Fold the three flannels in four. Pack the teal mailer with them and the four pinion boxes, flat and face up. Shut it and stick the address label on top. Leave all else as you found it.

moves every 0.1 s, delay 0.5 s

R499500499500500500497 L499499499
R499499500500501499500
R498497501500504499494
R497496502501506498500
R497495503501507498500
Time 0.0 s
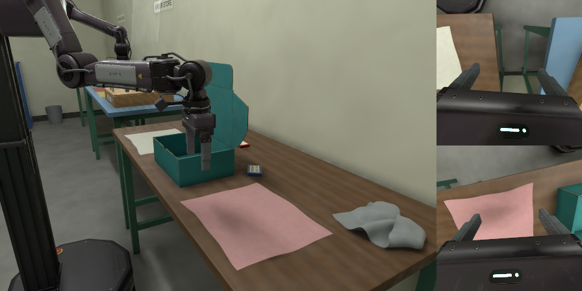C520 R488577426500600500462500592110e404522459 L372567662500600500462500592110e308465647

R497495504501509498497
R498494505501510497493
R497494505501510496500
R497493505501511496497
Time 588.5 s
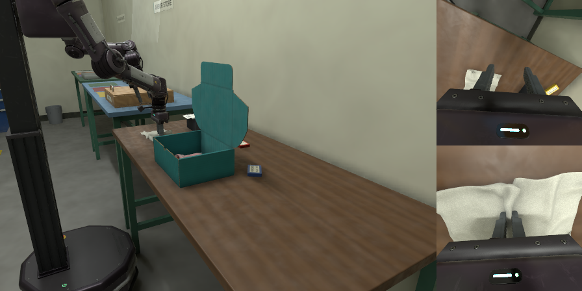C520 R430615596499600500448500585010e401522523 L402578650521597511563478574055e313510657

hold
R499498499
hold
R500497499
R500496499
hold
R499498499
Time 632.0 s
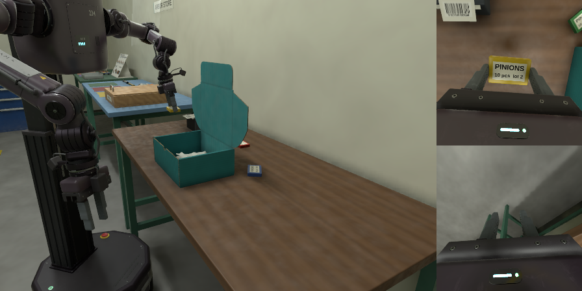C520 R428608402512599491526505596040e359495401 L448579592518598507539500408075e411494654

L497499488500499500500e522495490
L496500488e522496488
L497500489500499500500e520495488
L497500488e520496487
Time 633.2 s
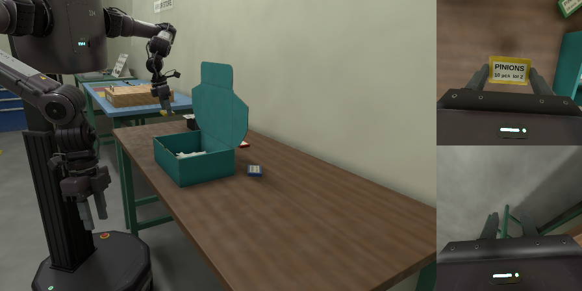C520 R428608402512599491526505596040e359495401 L443580573517598508543500410075e438494638

hold
L499499501
hold
L500499499
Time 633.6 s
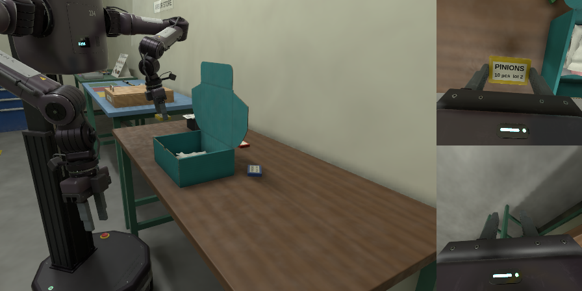C520 R428608401512599491526505596040e359495401 L441581557517598509546501411075e454489615

L504499492e505493490
L509499483e508488479
L513500475e509483469
L516500469e508477462
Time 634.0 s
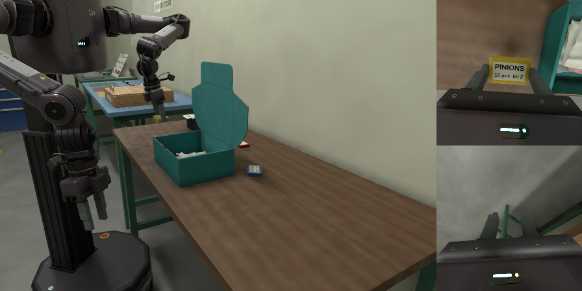C520 R428608401512599491526505596040e359495401 L441581554517598509547500412075e456487610

L519499466e506480463
L520498464e504491468
L520499465e502498469
L519500467e501503471
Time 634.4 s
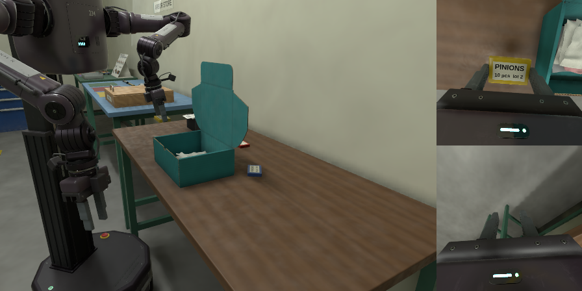C520 R428608401512599491526505596040e359495401 L443581550517598509546500411075e458484605

L519499468e500504472
L518500469
L518502469
L519504470
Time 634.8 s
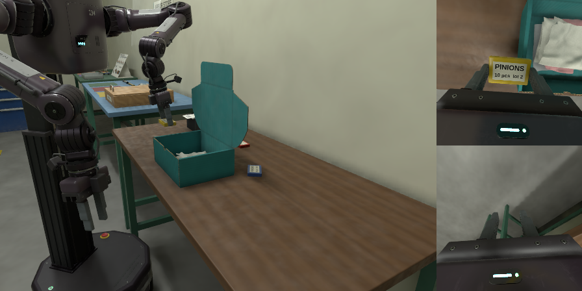C520 R428608401512599491526505596040e359494401 L451581535517598509547501412075e460477589

L519505472
L518506473
L517506476
L515508480
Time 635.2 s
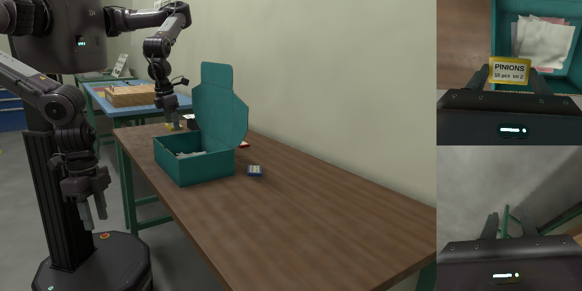C520 R428608401512599491526505596040e359495401 L460581520517598509547501412075e460478577

L514511484
L513515486
L512519488
L511521490
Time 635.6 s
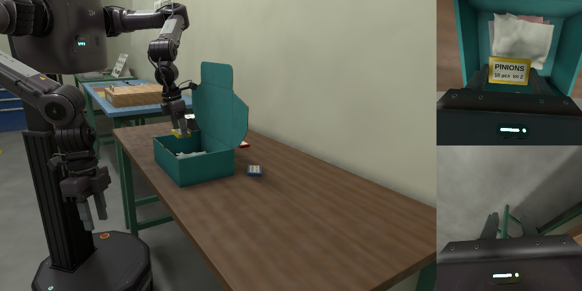C520 R428608401512599491526505596040e359495401 L468584506517598509547501412075e458481565

L508521493
L505519496
L503516499
L501514500
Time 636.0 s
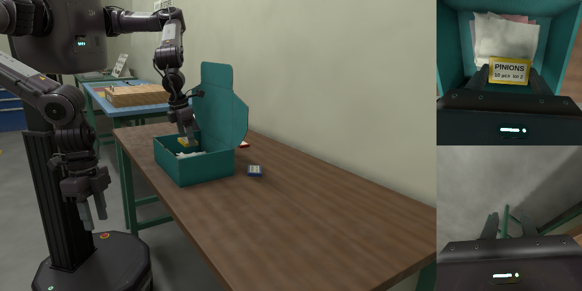C520 R428608401512599491526505596040e359495401 L475589498516598509547501411075e455486556

L500513501
L500511502
L500510501
L500509501e495513496
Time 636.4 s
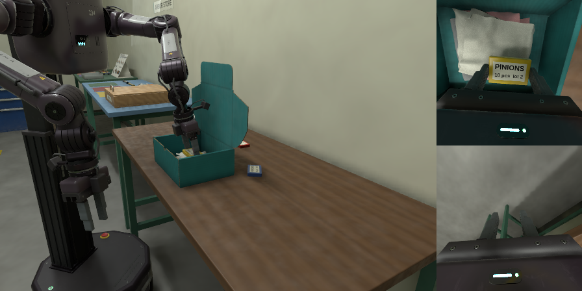C520 R428608401512599491526505596040e359495401 L479599494517598509546501411075e452493550

L500507502e496513498
L500505502e496510498
L499503502
hold
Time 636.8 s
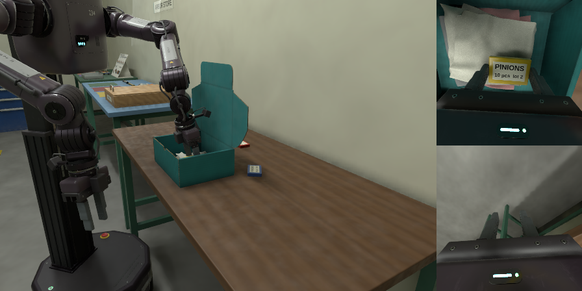C520 R428608401512599491526505596040e359495401 L480605493517598509547500411075e450498548

hold
L499499501
hold
L499499501500500500511
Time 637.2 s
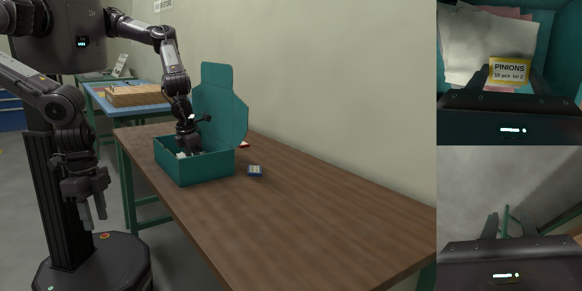C520 R428608401512599491526505596040e359495401 L480609493517598509546500411075e449502548

hold
hold
hold
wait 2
L499499502
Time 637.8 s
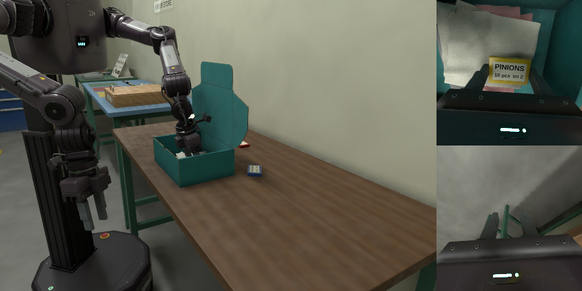C520 R428608401512599491526505596040e359495401 L480609493517598509547500411075e449502547

L499495502
L499491502
L498487501
L498484501
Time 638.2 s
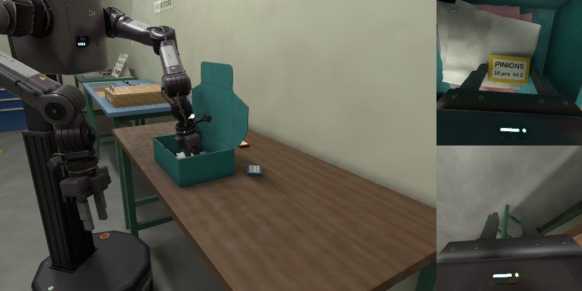C520 R428608401512599491526505596040e359495401 L480609493517598509546500411085e449502547

L498482502
L497481503
L493478507
L489475512500500500503
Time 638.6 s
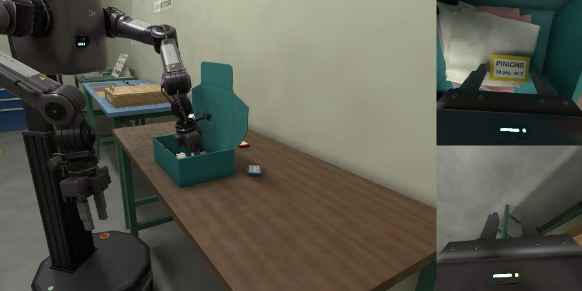C520 R428608401512599491526505596040e359495401 L480607493517598509546500411086e449501548

L484473518
L482472522
Re503500500 L483475522e507478519
L486480518e504476512
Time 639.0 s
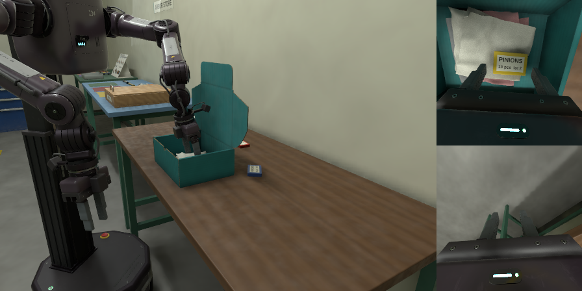C520 R428608401512599491526505596040e359495401 L479599494517598509546500411086e452497551

L491489510e501486504
hold
hold
hold
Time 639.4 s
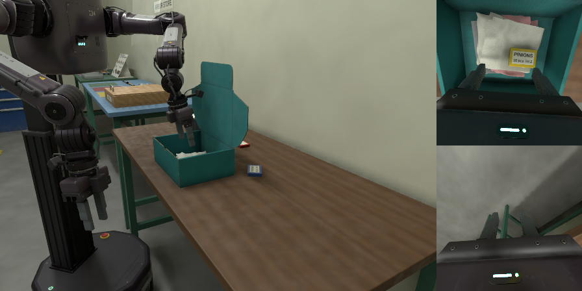C520 R428608401512599491526505596040e359495401 L472587501517598509546500411089e457489561

hold
L499499502
L499499503
L499499504
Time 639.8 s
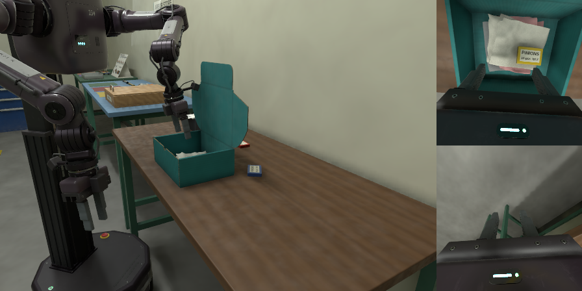C520 R428608401512599491526505596040e360494401 L470583505517598509547500411089e458482565

hold
hold
L504507494500500499500
L509515487500500498500
L512521482501501498500
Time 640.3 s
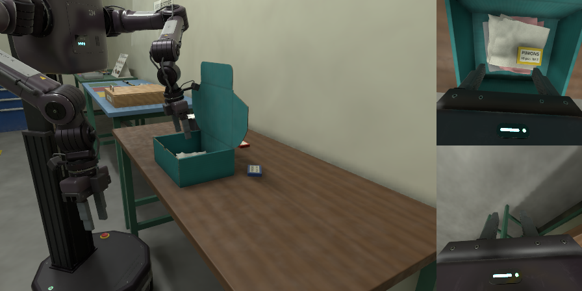C520 R428608401512599491526505596040e359494401 L470583505517598509546500411089e458482565

L514524480501501497500
L512525483501501497500
L510523488
L507519494500500499500
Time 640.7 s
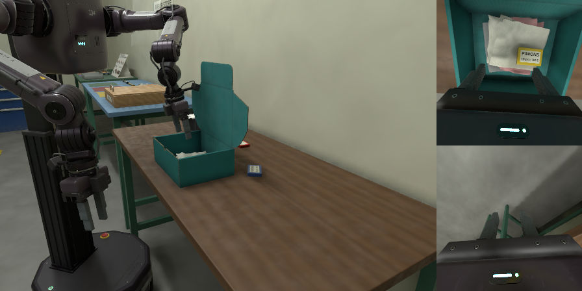C520 R428608401512599491526505596040e359494401 L471584504517598509546500411089e458483564

L504516499
L503515500
L503515501e494518496
L502513501e495518498
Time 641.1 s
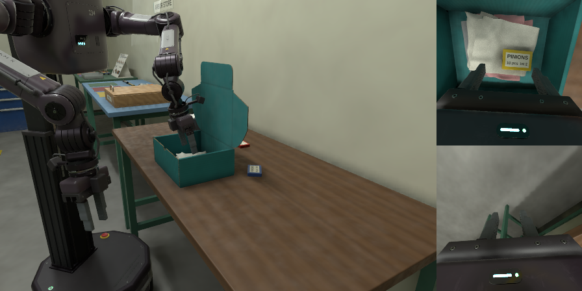C520 R428608401512599491526505596040e360494401 L476595496521597511545500411089e453491552

L502512503e495515497
L502509501e494512496
L501507501e494510496
L500504502
